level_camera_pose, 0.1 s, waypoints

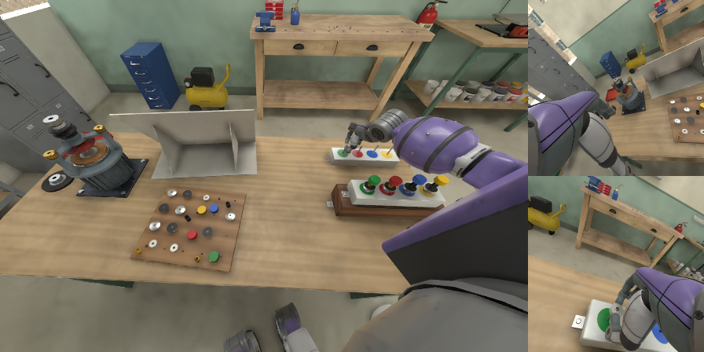R 327 493 513, -15 99 5, 30 0 96, 7, tips 18 31 106, 18 62 108, 6 44 64, -10 42 58. L -456 137 8, 0 100 0, 41 0 -91, 96, tips 15 12 123, 21 -106 124, 4 -106 125, -12 -107 122. Base. Head -24 53. Camera 566, 0 80 60, 100 0 0
R582623378485599505530500596007t500500500i500500500m500500500r500500500 L386534252500600500541500409096t500500500i500500500m500500500r500500500 B500500500 E500500

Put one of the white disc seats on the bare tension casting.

R582624378485599505530500596000t500502498i501495498r500499501 E499500
